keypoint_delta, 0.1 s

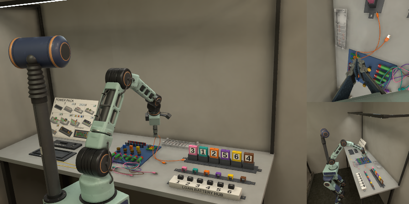R -26 641 1689, -1 88 48, -1 48 -88, 0. Base. Camera 1644, -2 26 97, 100 6 0

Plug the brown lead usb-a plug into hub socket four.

R507541535534503490527499499 B500500500
